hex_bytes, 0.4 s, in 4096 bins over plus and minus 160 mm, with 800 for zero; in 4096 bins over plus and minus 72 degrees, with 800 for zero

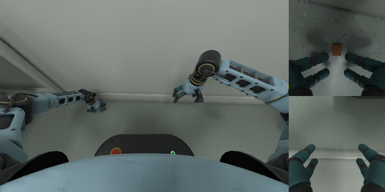R 215 434 267, 0 100 0, -100 0 0, 92, tips 19 -54 131, 19 54 131, -19 54 131, -19 -54 131. L -371 725 331, 0 100 0, 99 0 14, 27, tips 18 22 109, 19 -22 109, -19 -22 110, -19 22 109. Base. Head 0 57. Camera 725, 0 84 54, 100 0 0

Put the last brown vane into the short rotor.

8008008008008008002D980080080080080080080080080080080080080080181E800800800C198008008008008008008008158008007E97FF800800800800800
